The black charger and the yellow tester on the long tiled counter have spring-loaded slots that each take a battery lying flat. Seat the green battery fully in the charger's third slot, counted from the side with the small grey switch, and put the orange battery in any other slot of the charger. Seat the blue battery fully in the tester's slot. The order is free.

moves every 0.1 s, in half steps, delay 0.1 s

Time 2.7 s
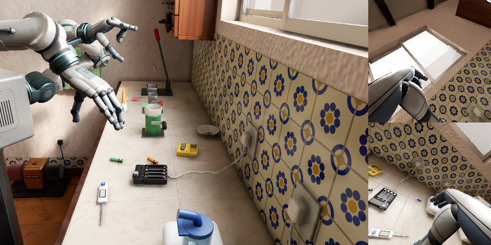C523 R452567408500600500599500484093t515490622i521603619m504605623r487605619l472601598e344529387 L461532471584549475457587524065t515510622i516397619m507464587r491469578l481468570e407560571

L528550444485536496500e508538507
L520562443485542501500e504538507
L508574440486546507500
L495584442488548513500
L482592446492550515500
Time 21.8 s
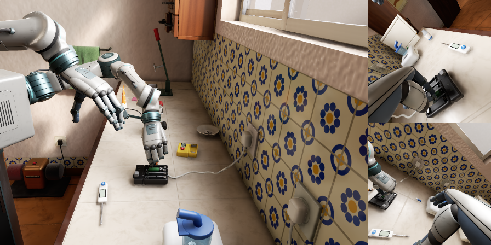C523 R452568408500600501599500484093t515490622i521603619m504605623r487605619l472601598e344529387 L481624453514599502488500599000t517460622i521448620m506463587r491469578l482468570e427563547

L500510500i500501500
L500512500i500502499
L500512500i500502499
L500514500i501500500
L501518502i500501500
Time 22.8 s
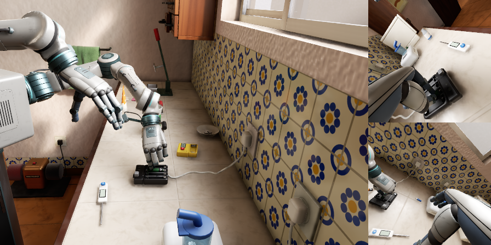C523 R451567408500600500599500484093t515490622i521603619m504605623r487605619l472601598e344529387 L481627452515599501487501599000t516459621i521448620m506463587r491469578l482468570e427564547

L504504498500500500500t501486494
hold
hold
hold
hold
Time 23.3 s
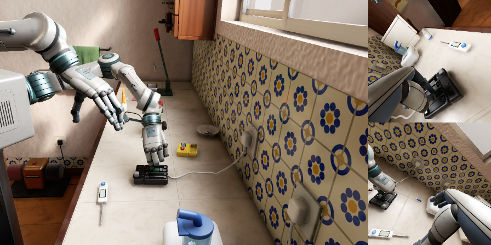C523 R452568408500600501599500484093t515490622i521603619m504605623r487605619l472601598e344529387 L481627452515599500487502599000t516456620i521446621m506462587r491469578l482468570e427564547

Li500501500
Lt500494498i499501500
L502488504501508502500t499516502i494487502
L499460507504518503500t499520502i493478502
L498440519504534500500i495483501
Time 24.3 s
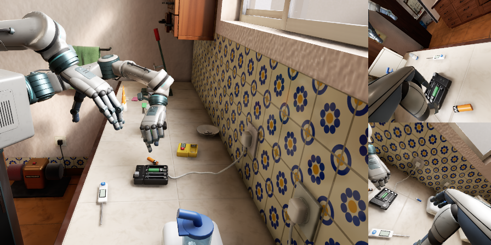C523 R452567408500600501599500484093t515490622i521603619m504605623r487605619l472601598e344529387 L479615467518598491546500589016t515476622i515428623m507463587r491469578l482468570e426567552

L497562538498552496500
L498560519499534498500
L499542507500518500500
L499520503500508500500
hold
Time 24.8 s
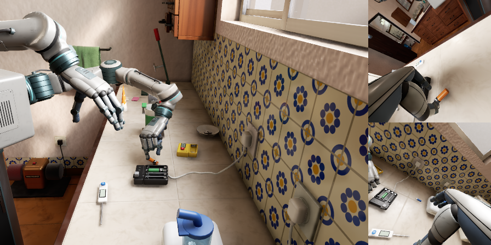C523 R452568408500600501599500484093t515490622i521603619m504605623r487605619l472601598e344529387 L478627473516598485570500572016t515476622i515428623m507463587r491469578l482468570e427571550

hold
hold
L500504504
L499506507500498500500
L500508509
L500508509
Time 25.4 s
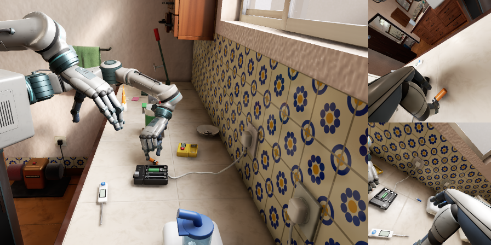C523 R452568408500600501599500484093t515490622i521603619m504605623r487605619l472601598e344529387 L478628474516598485569500572016t515476622i515428623m507463587r491469578l482468570e427572551

L500508509
L499508507500498500500
L499510503
L498510501
L500510500
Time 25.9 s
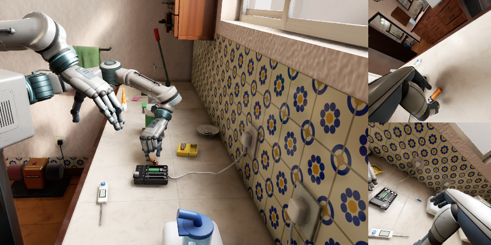C523 R452567408500600501599500484093t515490622i521603619m504605623r487605619l472601598e344529387 L478630475516598485569500573016t515476622i515428623m507463587r491469578l482468570e426573552

L500510500
L500512500
L500512500
L502510499
L500500500
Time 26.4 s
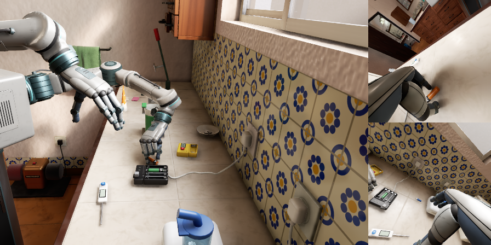C523 R452567408500600500599500484093t515490622i521603619m504605623r487605619l472601598e344529387 L478632475516597485568500573016t515476622i515428623m507463587r491469578l482468570e427573552

hold
hold
hold
hold
Lt500501500
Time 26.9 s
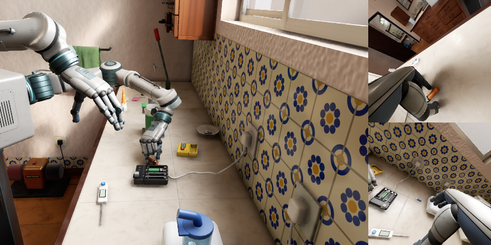C523 R452568408500600501599500484093t515490622i521603619m504605623r487605619l472601598e344529387 L478632475516598485569500573016t515476622i515428623m507463587r491469578l482468570e427573552

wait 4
Lt500495500i501509499
hold
Lt500495500
Lt500495500i500501500
Lt500495500
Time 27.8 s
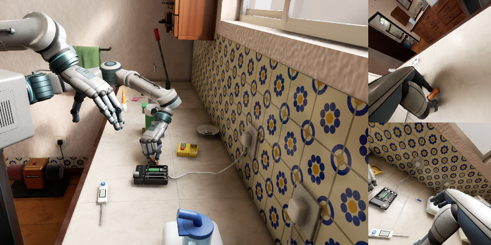C523 R452568408500600501599500484093t515490622i521603619m504605623r487605619l472601598e344529387 L478632475516598485569500573007t515471622i516436622m507463587r491469578l482468570e427573552

Lt500495500
Lt500495500i500503500
Lt500495500i500504499
Lt500495500i501505499
Lt500499499i500499500
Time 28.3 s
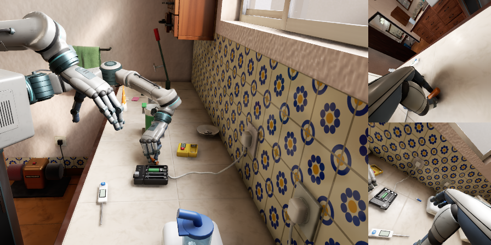C523 R452568408500600501599500484093t515490622i521603619m504605623r487605619l472601598e344529387 L478632475516598485569500573000t515465623i516438622m507463587r491469578l482468570e427573552

L500500500t501494497i501504499m500501499l501500500
Lt501490496i501509498m500502496r500501496l501501497
Li501510498l502501496
Lt501496499i501506499m500502496r500501496
Li501505499m500502496r500501496l501501496
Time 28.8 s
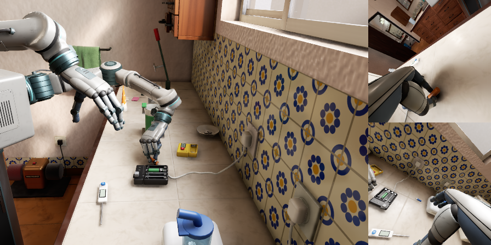C523 R452568408500600501599500484093t515490622i521603619m504605623r487605619l472601598e344529387 L478632475516598485569500573000t515464622i516439622m507465583r491470575l483469566e427573552

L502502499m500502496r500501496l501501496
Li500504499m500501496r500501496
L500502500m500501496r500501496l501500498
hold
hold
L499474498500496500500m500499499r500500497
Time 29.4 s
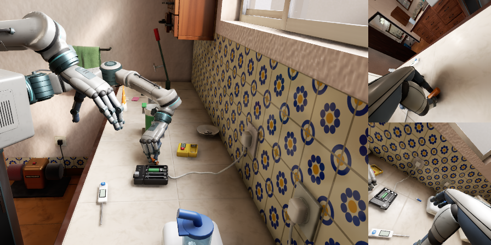C523 R452567408500600501599500484093t515490622i521603619m504605623r487605619l472601598e344529387 L478632475516598485569500573000t515465622i516439622m507468576r492471570l483470561e427573552

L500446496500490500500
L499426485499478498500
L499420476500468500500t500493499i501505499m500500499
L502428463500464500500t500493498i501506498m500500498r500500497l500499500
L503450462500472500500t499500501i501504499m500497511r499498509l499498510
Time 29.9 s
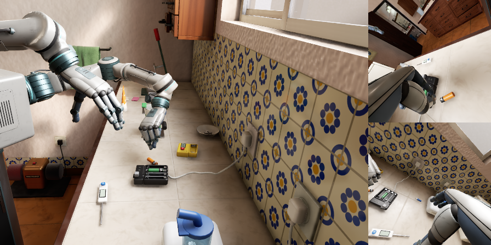C523 R452567408500600501599500484093t515490622i521603619m504605623r487605619l472601598e344529387 L479614470520597489550499586000t516458620i517445621m507467575r492471569l483469560e424567554

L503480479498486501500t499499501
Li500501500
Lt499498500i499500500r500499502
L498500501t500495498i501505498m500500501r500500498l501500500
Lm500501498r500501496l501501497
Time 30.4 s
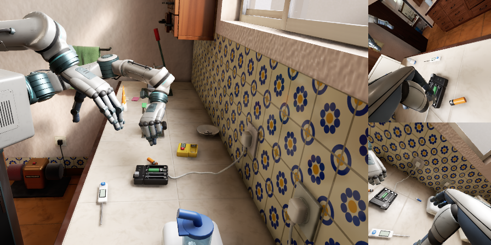C523 R452568408500600500599500484093t515490622i521603619m504605623r487605619l472601598e344529387 L479612468520597490545500589000t516459622i517446620m507464584r491469578l482468570e424566554

Lm500502497l501501496
Li500503499m500501497
L498496510500504500500t500499499i499500500m500501498r500500498l501500499
L496492524500512500500t499507500i498491502m500500502r500500501l500499502
L496508527500520500500t499515501i498484503m500499505r500499503l500500503
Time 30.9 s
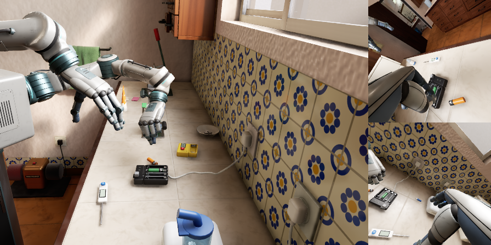C523 R452568408500600501599500484093t515490622i521603619m504605623r487605619l472601598e344529387 L478611470520597489549500587000t516461622i517445621m506465582r491470575l483469566e424566555

L498534523500528500500t499516500i498483502l500500504
L501554515500532500500t500511500l500499502
L502558508500532500500i500496500l500499502
L500552504500526500500
L499544503502518499500
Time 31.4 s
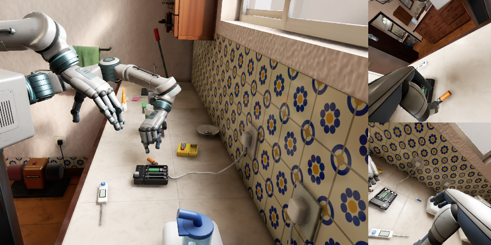C523 R452568408500600501599500484093t515490622i521603619m504605623r487605619l472601598e344529387 L478623473516597483570501571015t515476622i515429623m506464586r491468578l482468570e426570551

L500528500502510499500
L500512500
L500502500
hold
hold
L500502500500502500500
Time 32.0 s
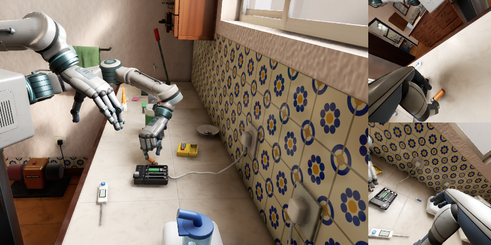C523 R452567408500600501599500484093t515490622i521603619m504605623r487605619l472601598e344529387 L478627474515597483573500568015t515477622i515429623m507464586r491468578l482468570e427571550

L502508499
L503510501501502502500
L501512502
L500512500
L499510498
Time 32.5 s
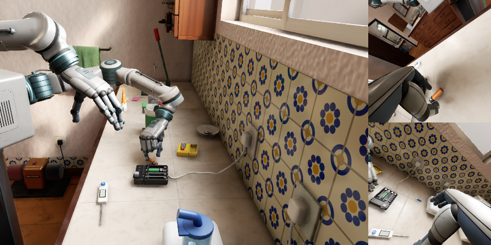C523 R452568408500600501599500484093t515490622i521603619m504605623r487605619l472601598e344529387 L478630474514598484574500567015t515477622i515429623m507464586r491468578l482468570e428571549

L500510500
L500512500
L500512500
L500510500
L500510500
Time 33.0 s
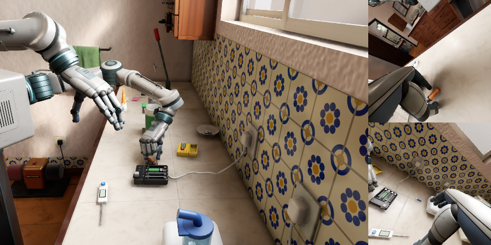C523 R452568408500600501599500484093t515490622i521603619m504605623r487605619l472601598e344529387 L478632474514598484574500567015t515477622i515429623m507464586r491468578l482468570e428572549

L500500500
hold
hold
hold
hold
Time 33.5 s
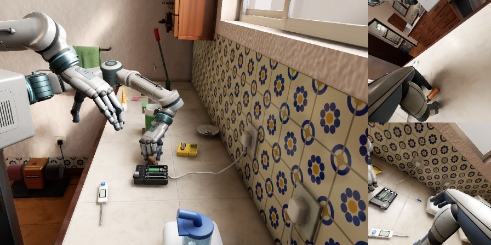C523 R452567408500600501599500484093t515490622i521603619m504605623r487605619l472601598e344529387 L478632474514598484574500567015t515476622i515429623m507464586r491468578l482468570e428572549

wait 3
L500498500
hold
L500500500
hold
Lt500495500i500503500
hold
Lt500495500i500504500
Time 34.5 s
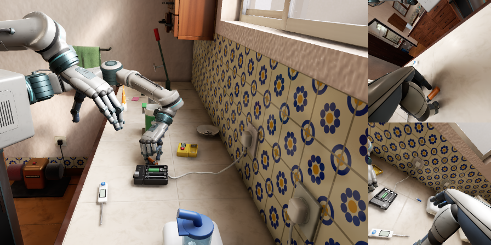C523 R452568408500600501599500484093t515490622i521603619m504605623r487605619l472601598e344529387 L478632474514598484574500567012t515474622i515430623m507464586r491468578l482468570e428572549

Lt500496500i500504500
Lt500496500i500504499
Lt500496500i501505499
Lt500496500i500502500
Lt500496500i500498500
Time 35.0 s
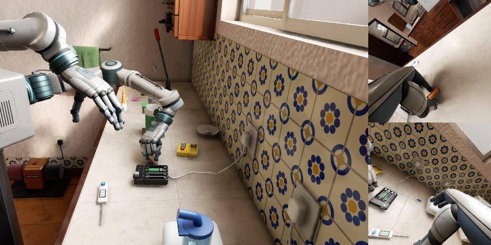C523 R452568408500600501599500484093t515490622i521603619m504605623r487605619l472601598e344529387 L478632474514598484574500567003t515468622i516437622m506464586r491468578l482468570e428572549

Lt500496500i500498500
Lt499496500i500502500
Lt500496500i500502500
Lt500496500i499500500
Lt501497499i500499500
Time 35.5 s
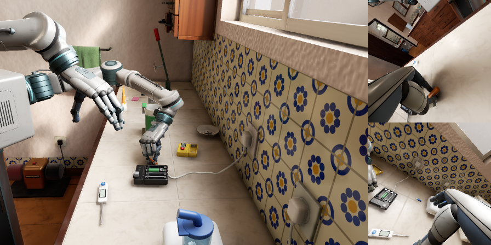C523 R452568408500600501599500484093t515490622i521603619m504605623r487605619l472601598e344529387 L478632474514598484574500567000t515463622i515436622m506464586r491468578l482468570e428572549

Lt501494497i501505499m500501497r500501496l501500498
Lt501490495i502511498m500502496l501501496
Lm500502496r500501496l502501496
Li501511498m500502496r500501496l502501496
Lt501489497i501511498m500502496r500501496l501500496
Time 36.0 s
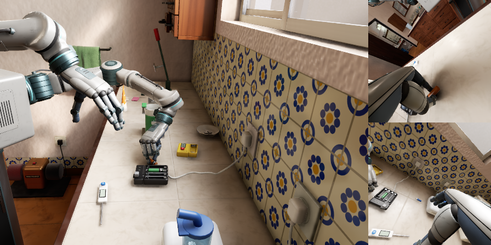C523 R452568408500600501599500484093t515490622i521603619m504605623r487605619l472601598e344529387 L478632474514598484574500567000t515461621i516437622m506465583r491469575l483469566e428572549

Lm500501496r500501496l501501496
L500502500t501488496m500501496r500501496l501501496
Lt501487495m500501496r500501496
Lm500501496r500501496l500500498
L500504500m500501496r500501496
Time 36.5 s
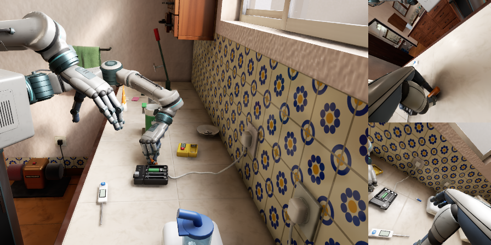C523 R452567408500600501599500484093t515490622i521603619m504605623r487605619l472601598e344529387 L478632474514598483574500567000t515462622i516438622m506467577r492471569l484470559e428572549

Lm500501496r500500496l500499499
Lm501501496r500500496l500499499
hold
Lm500500497r500500497
L500498500
L499476498499496498500
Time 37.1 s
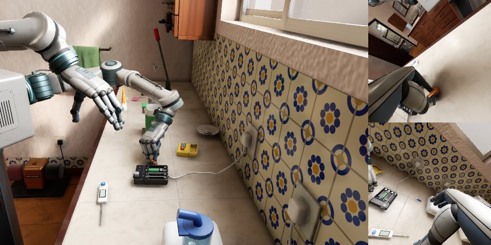C523 R452568408500600501599500484093t515490622i521603619m504605623r487605619l472601598e344529387 L478632474514598484574500567000t515462622i516438622m507468571r492472565l483469557e428572549

L500452496499488498500
L500434491500478500500
L499428485500470500500
L501432475500468500500
L503444465498468501500
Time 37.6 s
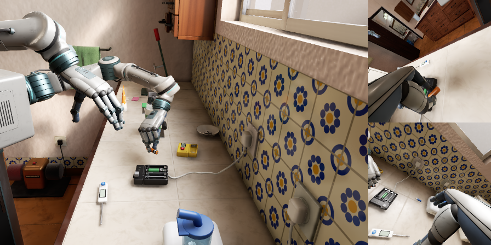C523 R452567408500600501599500484093t515490622i521603619m504605623r487605619l472601598e344529387 L478616470519597487558500581000t515462622i516438622m507468570r492472565l483469557e425566552

L503456458498466501500
L505466453500466500500
L504478446500468500500
L506488441500468500500e507482474
L506502441500466500500e509486473
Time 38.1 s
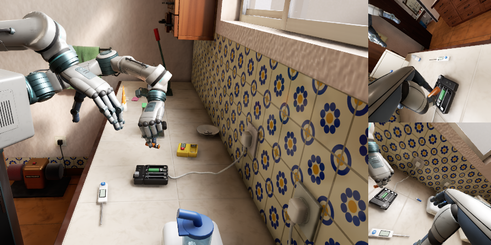C523 R452567408500600500599500484093t515490622i521603619m504605623r487605619l472601598e344529387 L480608457521598494530499595000t515462622i516438622m507468570r492472565l483469557e426560548

L505516439498466501500
L505536444497468499500
L505550453499468498500
L503554471500476500500
L502548486499486498500
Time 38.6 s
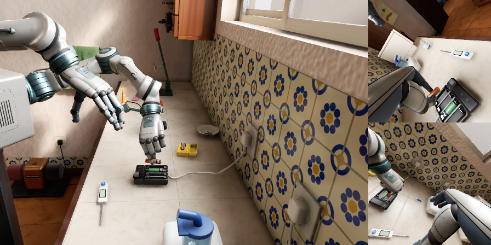C523 R452568408500600500599500484093t515490622i521603619m504605623r487605619l472601598e344529387 L481618444522598500501499600000t515462622i516438622m507468570r492472565l483469557e428557539

L500530496499494498500
hold
hold
hold
hold
L502504499498494501500
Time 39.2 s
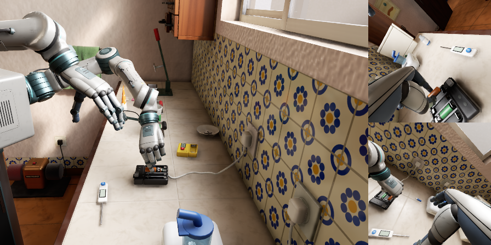C523 R452568408500600501599500484093t515490622i521603619m504605623r487605619l472601598e344529387 L481621443523597501498500600000t515462622i516438622m507468570r492472565l483469557e428557539

L504508498498490501500
L503510496500488500500
L504510496500488500500
L503512496500492500500
L500512500t503487495i501509498r500500497
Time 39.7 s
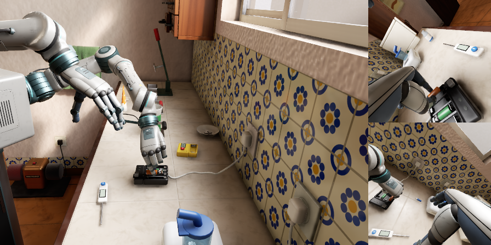C523 R452568408500600501599500484093t515490622i521603619m504605623r487605619l472601598e344529387 L482624442522597502489500599000t515462622i516438622m507468570r492472565l483469557e428555537

L500510500
L500512500
L500512500
L500512500
L500512500
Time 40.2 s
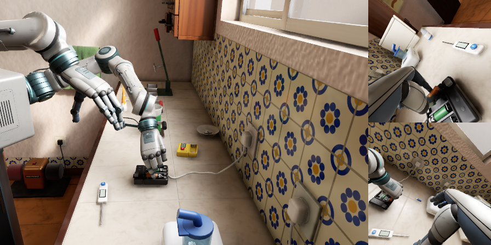C523 R452567408500600501599500484093t515490622i521603619m504605623r487605619l472601598e344529387 L482627442522597502489501599000t516462622i516438622m507468570r492472564l483469557e429556536

L500498500
hold
hold
hold
hold
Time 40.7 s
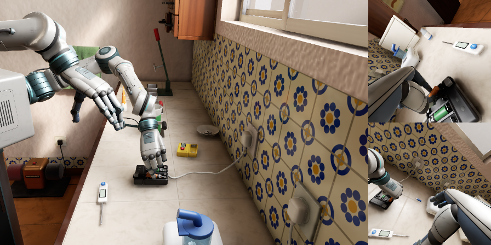C523 R452568408500600501599500484093t515490622i521603619m504605623r487605619l472601598e344529387 L482626442522597502489500599000t516462622i516438622m507468570r492472564l483469557e429556536

hold
hold
hold
hold
hold
L503502501502504499500
